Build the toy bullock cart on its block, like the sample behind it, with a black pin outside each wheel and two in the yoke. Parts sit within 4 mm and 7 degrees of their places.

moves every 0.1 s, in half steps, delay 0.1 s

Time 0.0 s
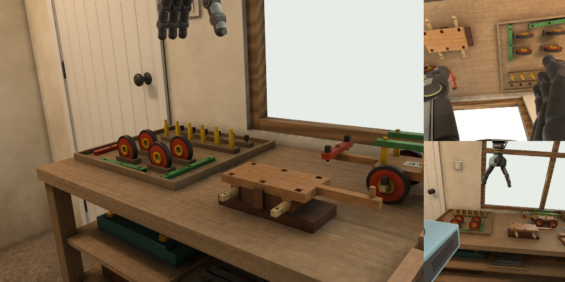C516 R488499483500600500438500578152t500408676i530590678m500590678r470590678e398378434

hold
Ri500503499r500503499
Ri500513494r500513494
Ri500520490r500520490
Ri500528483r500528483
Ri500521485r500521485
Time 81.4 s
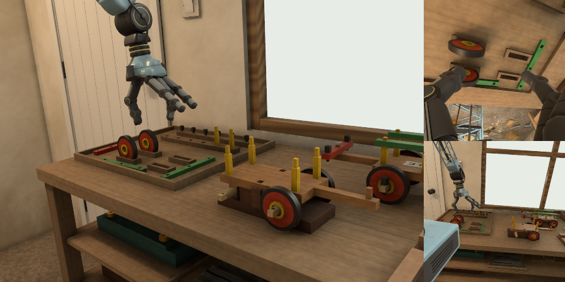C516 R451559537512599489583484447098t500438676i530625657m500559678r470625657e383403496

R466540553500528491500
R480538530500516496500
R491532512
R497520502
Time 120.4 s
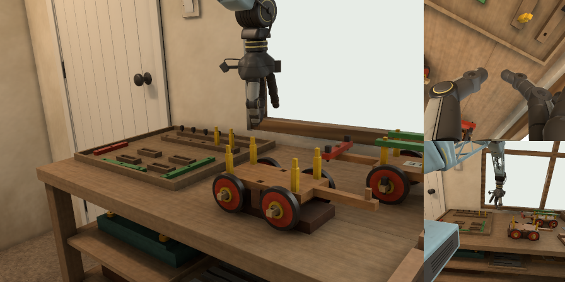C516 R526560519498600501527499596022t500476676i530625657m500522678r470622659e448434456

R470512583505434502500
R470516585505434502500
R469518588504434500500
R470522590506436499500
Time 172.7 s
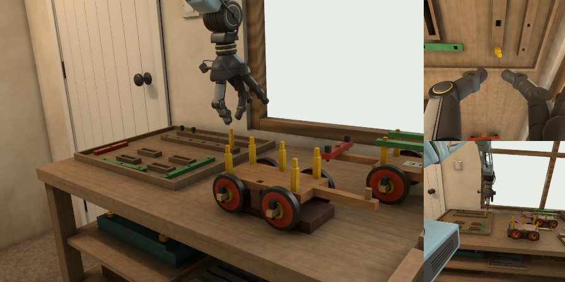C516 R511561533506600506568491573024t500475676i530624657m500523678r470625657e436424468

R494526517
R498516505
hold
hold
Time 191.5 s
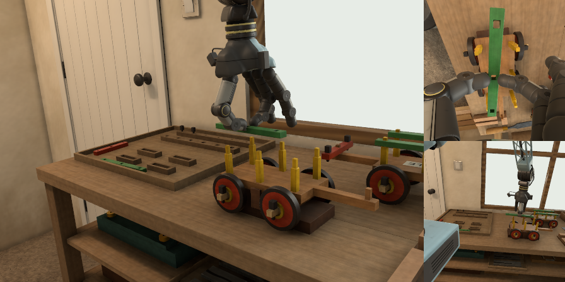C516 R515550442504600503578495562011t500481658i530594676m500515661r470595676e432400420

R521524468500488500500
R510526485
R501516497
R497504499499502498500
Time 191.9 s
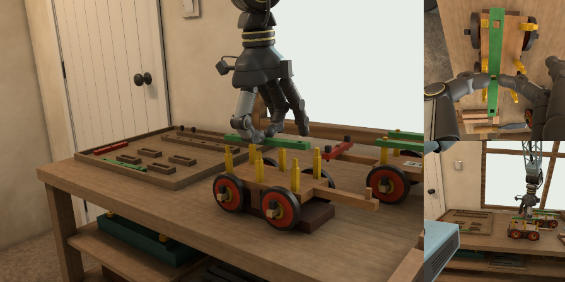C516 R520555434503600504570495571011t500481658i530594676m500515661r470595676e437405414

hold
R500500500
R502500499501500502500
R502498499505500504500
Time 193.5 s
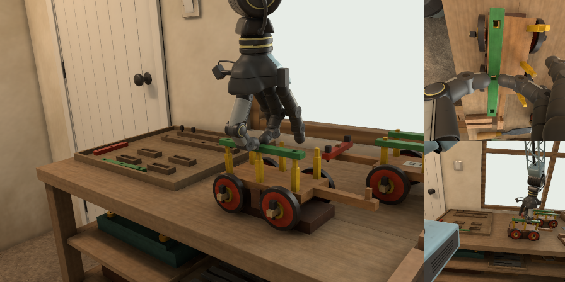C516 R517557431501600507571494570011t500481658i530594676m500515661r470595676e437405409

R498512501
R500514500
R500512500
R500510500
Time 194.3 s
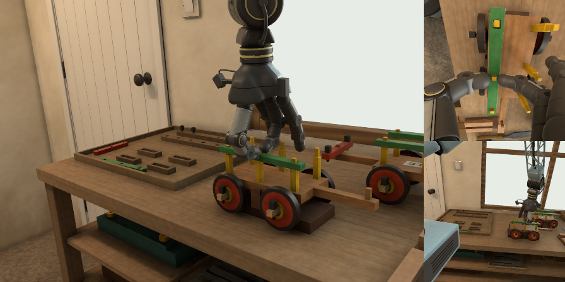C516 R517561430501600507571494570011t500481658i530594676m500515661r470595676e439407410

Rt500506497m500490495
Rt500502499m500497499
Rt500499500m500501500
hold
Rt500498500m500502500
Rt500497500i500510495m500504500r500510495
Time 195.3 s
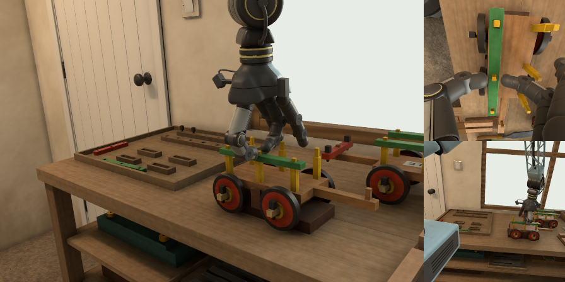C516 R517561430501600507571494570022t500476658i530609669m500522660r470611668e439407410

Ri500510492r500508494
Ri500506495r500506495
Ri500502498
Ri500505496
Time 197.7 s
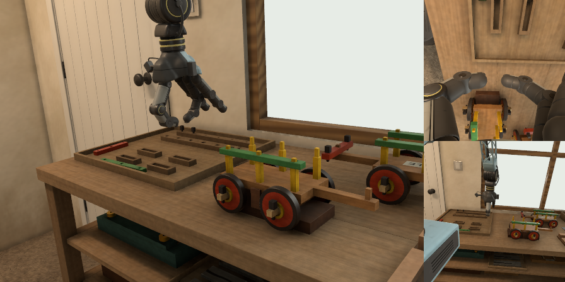C516 R474555489502600506568495573022t500476658i530623659m500521660r470624658e418393445

R420524606500498500500
R420524606
R421524608499496498500
R421526608
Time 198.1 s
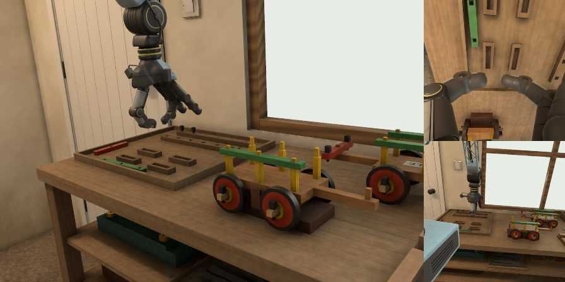C516 R457560512502600505567495574022t500476658i530623659m500521660r470624658e412395461

R422528607
R421528605502498499500
R420530604500496500500
R422532607
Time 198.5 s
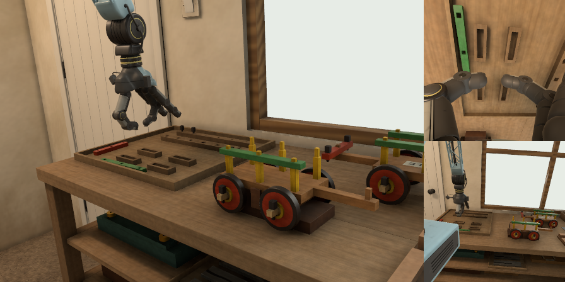C516 R441566534503600504566495575022t500476658i530623659m500521660r470624658e403400479

R423534605500498500500
R426536601502498499500
R431536593501498497500
R440536581
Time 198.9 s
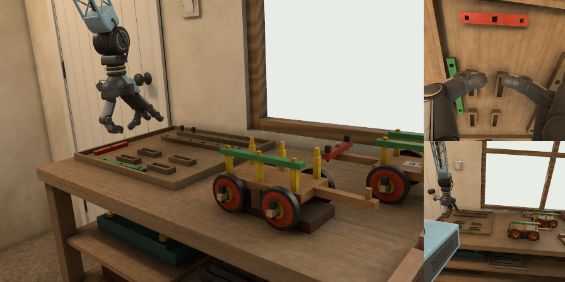C516 R425573556503600504564495576022t500476658i530623659m500521660r470624658e394408495

R450536567502498499500
R464534547
R481530527
R491526512
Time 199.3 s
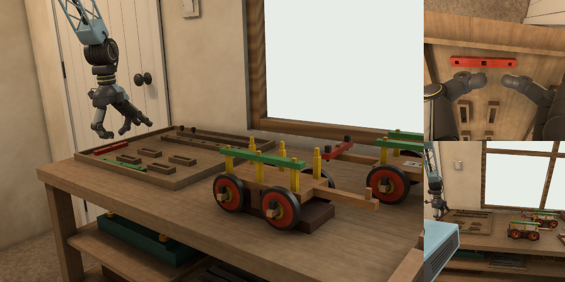C516 R414581570504600504564495577022t500476658i530623659m500521660r470624658e387417506

R497514504
hold
R502500499500500500500
hold
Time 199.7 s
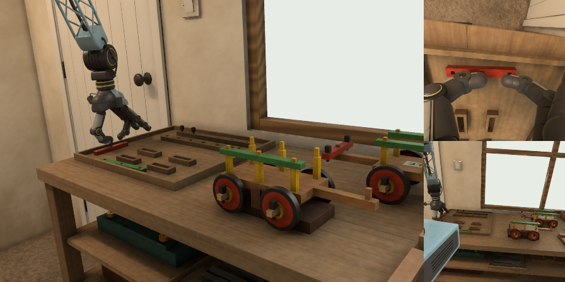C516 R413584572504600504564494577022t500476658i530623659m500521660r470624658e387420509

hold
R502508499
R504518500
R504522500
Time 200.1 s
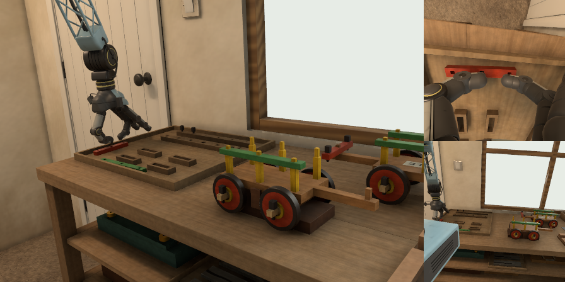C516 R413585572504600504564495577022t500476658i530623659m500521660r470624658e387420509

R503518498
R503510496
R506508494
R510508492t500499502
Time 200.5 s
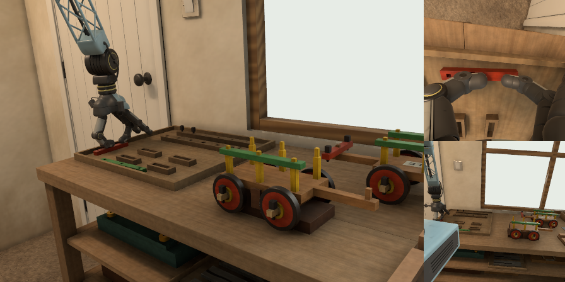C516 R413588572504600504564495577021t500477656i530623659m500521660r470624658e388423510

R510506490
R510506490t500498503
R512506489m500501501
R514506488
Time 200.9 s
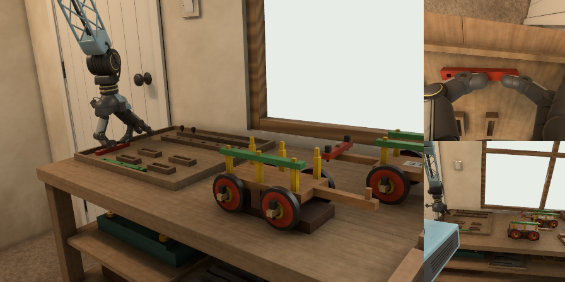C516 R415588571504600504564495577020t500478656i530623659m500521660r470624658e389422509

R513506486t500497504
R513508486
R515508485t500496504
R516508487
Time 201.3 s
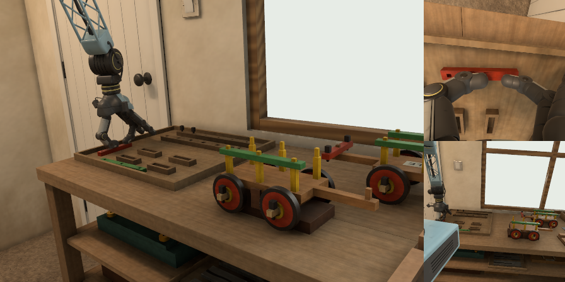C516 R418588569504600504564495577020t500478657i530623659m500521660r470624658e391422508

R514508488
R512508489t500495504
R512508489
R512508489
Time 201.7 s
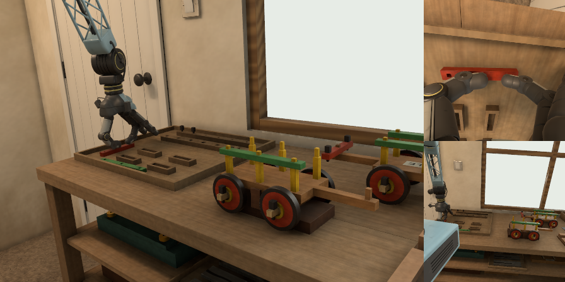C516 R420588567503600504564495577021t500478657i530623659m500522660r470624658e393422507

R510508490t500495504
hold
R503506496t500494504
R499492498
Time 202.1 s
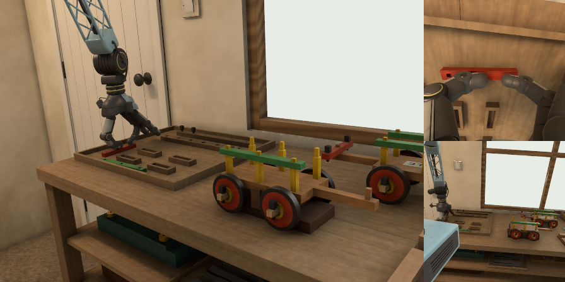C516 R422588566503600504564495577021t500477658i530623659m500522660r470624658e394421506

R499478498500496500500
R499474498500484500500
R500478500500470500500t500502498
R500488500500454500500t500504497
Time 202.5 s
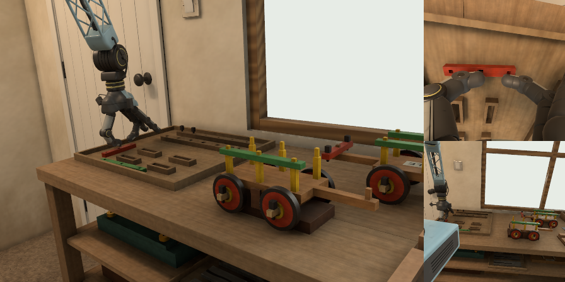C516 R422584565503600504560495580026t500472661i530623659m500522660r470624658e394419504

R500492500498440501500
R500492500498434501500
R500494500498434501500
R500494500500434500500
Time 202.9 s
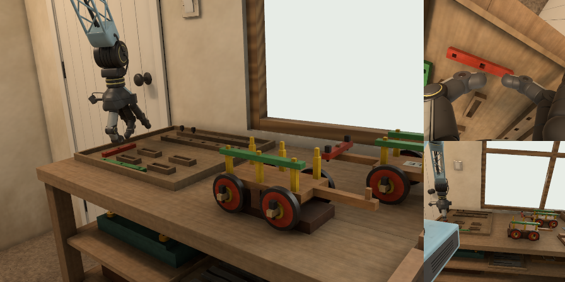C516 R422582565502600504524496597023t500475658i530623659m500522660r470624658e400418500

R500494500501434502500
R500494500501434502500
R498498501501434502500
R497502504501434502500
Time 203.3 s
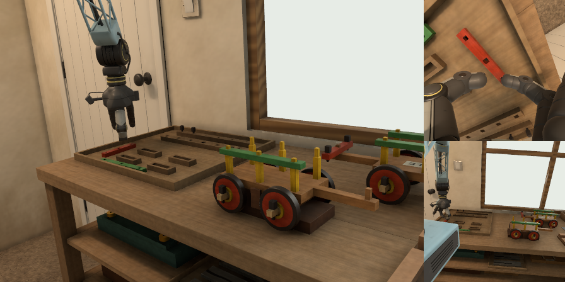C516 R422581565499600504476496597023t500476658i530623659m500522660r470624658e409419495

R497504504500436500500
R500506500501438502500
R498508501503442501500
R500516500503464501500e529524491
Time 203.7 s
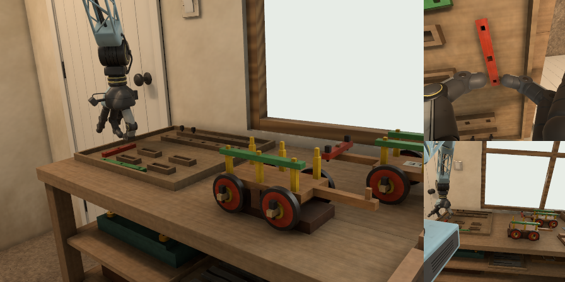C516 R421581566497600503434496575023t500476658i530623659m500522660r470624658e416423491

R498522501500486500500e514520501
R496518500
hold
hold
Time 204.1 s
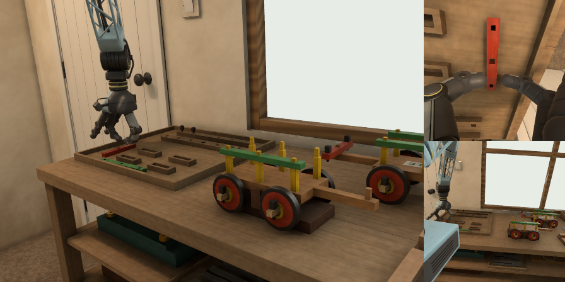C516 R421585566496600503422495563023t500476658i530623659m500522660r470624658e420427491

hold
R504514500500498500500
R508526498500496500500
R505530497
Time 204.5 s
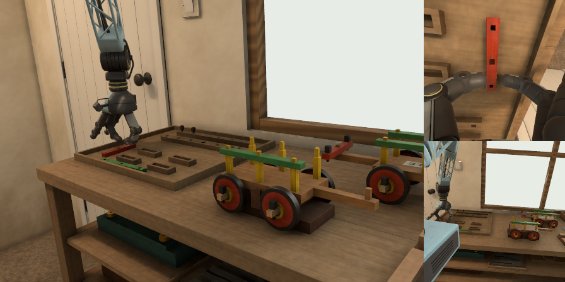C516 R421586566496600503422495563023t500476658i530623659m500522660r470624658e420427491

R502524499
R498514501
hold
hold
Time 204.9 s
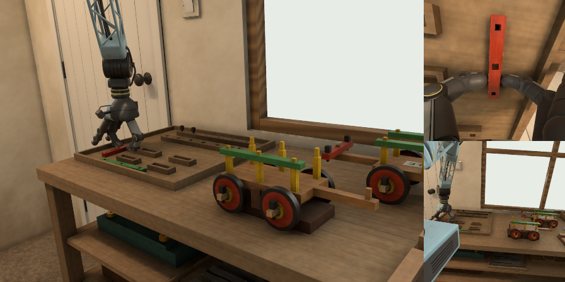C516 R422591566496600503422495562022t500476658i530623659m500522660r470624658e422431493

hold
Rt500502500i500502498m500496500
Rt500504500m500495500
Rm500494500
Rt500504500m500494500
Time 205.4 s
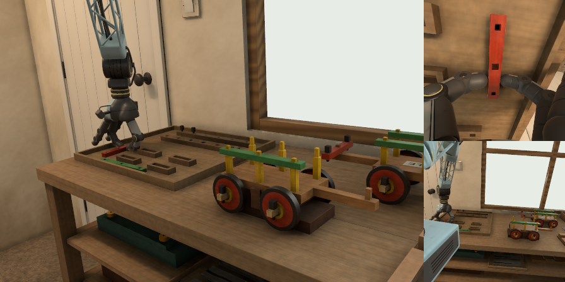C516 R422591566496600503422495562018t500477658i530622659m500519660r470624658e421431493

Rt500500499m500497498r500500499
Rt500504497i500499500m500491494r500497502
Rt500507495i500495504m500486491r500494505
Rt500508496i500493506m500486492r500493506
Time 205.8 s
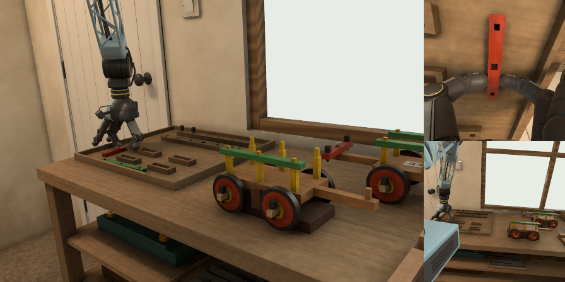C516 R422591566496600503422495562014t500479657i530619662m500516659r470619662e421431493

Rt500509496i500494505m500486493r500494504
Ri500495503r500495503
Ri500496503r500496503
Ri500498501r500492505
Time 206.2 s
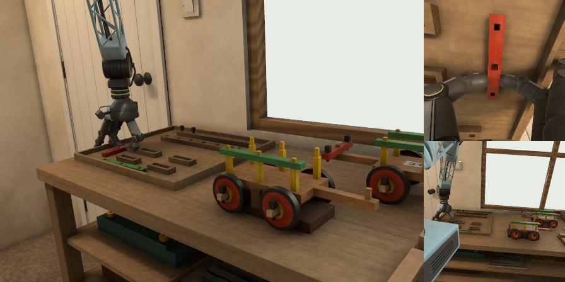C516 R421591566496600503422495562013t500479657i530608670m500516659r470610668e421431493

hold
Rr500497502
Ri500497502r500497501
R502492499i500495503
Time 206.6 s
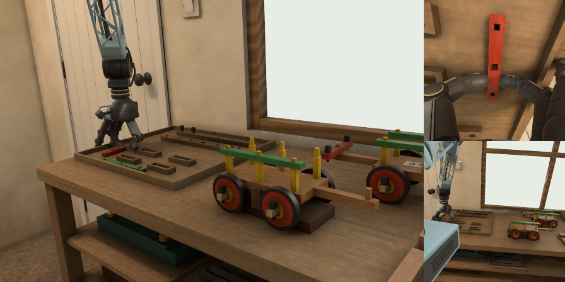C516 R422591566496600503422495562013t500480657i530608670m500516659r470605672e421431493

R502478499
R500462500r500496502
R500454500i500498501r500495503
R508452489500504500500
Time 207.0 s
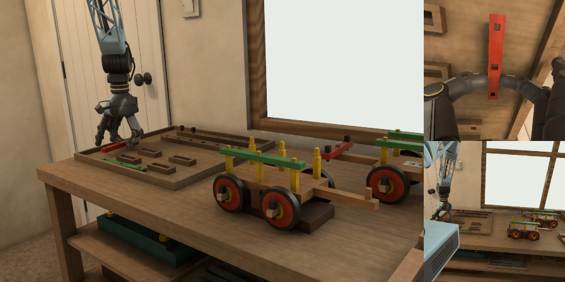C516 R422586566496600503421495562013t500480657i530603673m500516659r470600674e421428491

R524454469500514500500i500498501r500497501
R544456443498524501500
R563458424498534501500
R575460408497544502500i500498501r500499500
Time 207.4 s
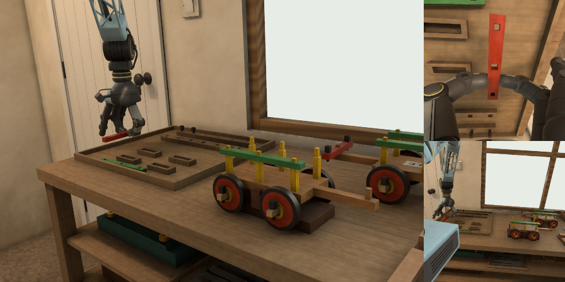C516 R428576558497600503430495571013t500480657i530601674m500516659r470596676e421420484

R579462399497550502500
R581466395497552502500
R583468394496554500500
R584470396496556500500
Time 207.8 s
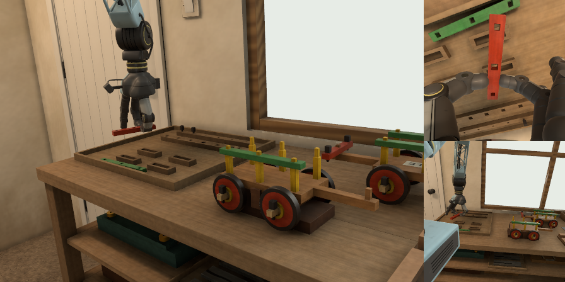C516 R444569537497600503459496591013t500480657i530600674m500516659r470595676e423410469

R584472396496558500500
R583474394496558500500i500498500
R583474394497560499500
R583476394497562499500i500498501
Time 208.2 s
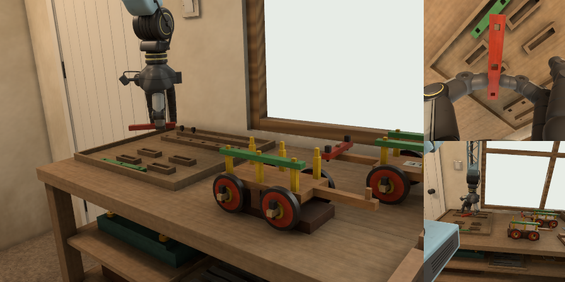C516 R462563515498600502500498600013t500480657i530598675m500516659r470595676e424403457

R585478393497562499500i500497501
R585480393496562500500
R585480393495562498500
R586480395496562497500
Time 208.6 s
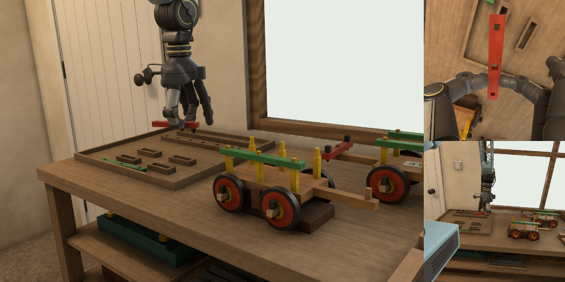C516 R479558493499600501545500589013t500480657i530595676m500516659r470595676e425399447

R585482393498564497500e514498460
R585484393499564498500
R585484393499564498500
R583486394497562499500
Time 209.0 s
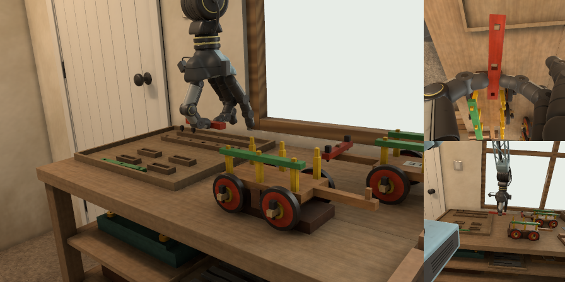C516 R497555470500600500580500560013t500480657i530595676m500516659r470595676e427399439

R583486394496562497500
R585490393498562497500
R585492393498562497500
R585494393498560497500
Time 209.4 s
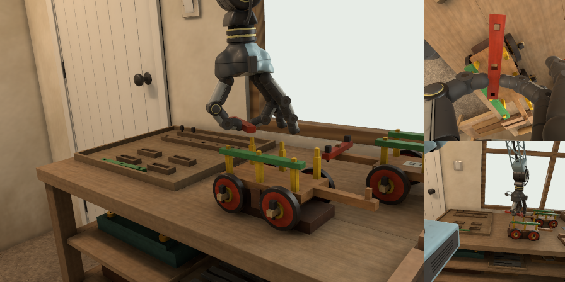C516 R515552448501600499598499518013t500480657i530595676m500516659r470595676e432402433

R585496393500558496500
R585498393500556496500
R584502392500556496500
R585508393500554496500
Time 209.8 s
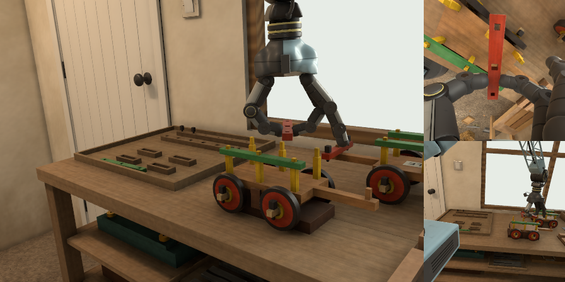C516 R533551426502600498597498475013t500480657i530595676m500516659r470595676e440409428

R585514393500552496500
R579522399500548496500
R571530410500542496500
R557540429498534497500
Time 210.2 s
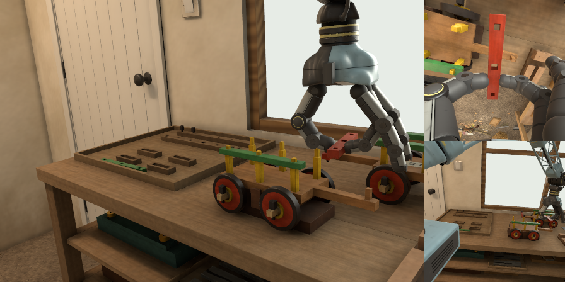C516 R550555404503600497581496442013t500480657i530595676m500516659r470595676e450422421

R541548450498526497500
R521550472501516497500
R508540489
R503526496
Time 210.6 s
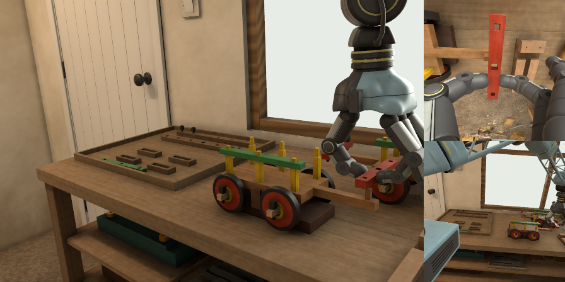C516 R557564395503600497570496429013t500480657i530595676m500516659r470595676e457436417

hold
R499502503499500498500
R498498501
hold
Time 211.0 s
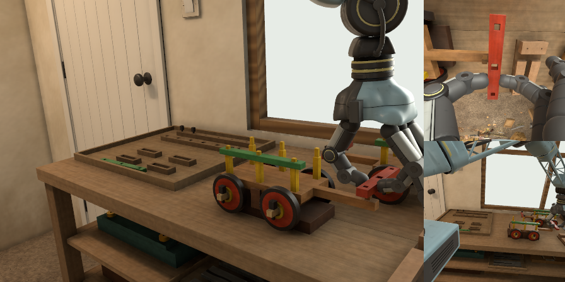C516 R557567395504600497570495429013t500480657i530595676m500516659r470595676e458438416

R497500502
R490504508503500501500
R486506512
R488510511503500501500
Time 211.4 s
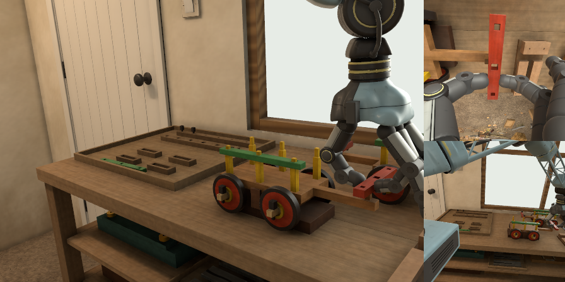C516 R556567395504600498570496429013t500480657i530595676m500516659r470595676e458437417

R490512508503498501500
R495512503
R498512501
R498516501
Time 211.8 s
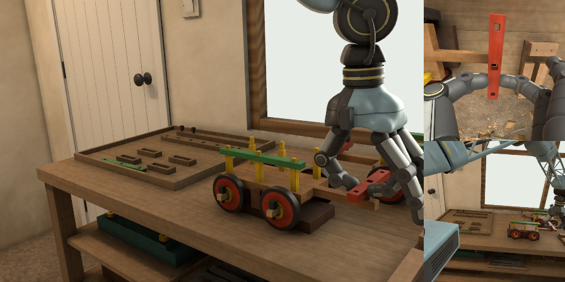C516 R555570397503600499571497430013t500480657i530595676m500516659r470595676e458437416

R500520500
R500520500
R498514501
hold
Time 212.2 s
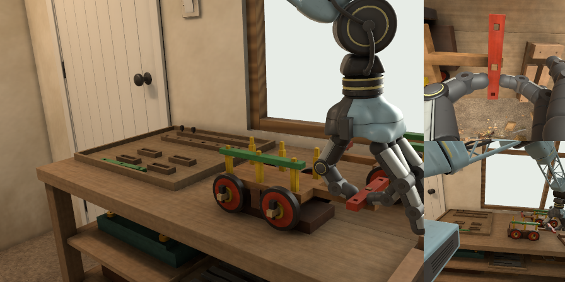C516 R555574397503600499571497430013t500480657i530595676m500516659r470595676e459439416

hold
hold
Rt500504498m500492497
Rt500500499m500499500
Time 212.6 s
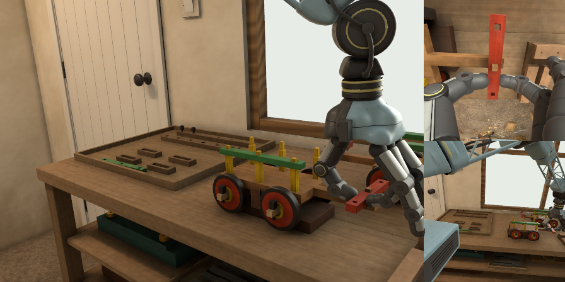C516 R554574397503600499571497430013t500480657i530595676m500516659r470595676e459439416

Rt500499500m500501500
R500500500
Rt500499500m500500499
Rt500499500m500501500
